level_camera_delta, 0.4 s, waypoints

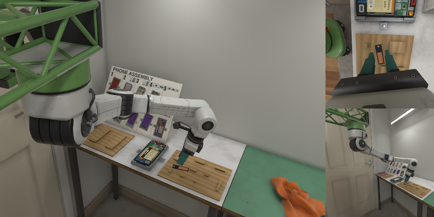R 125 741 870, -32 95 8, 25 0 97, 31. Base. Camera 1597, 3 50 87, 100 -6 0

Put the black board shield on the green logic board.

R493536499500500500500 B500500500
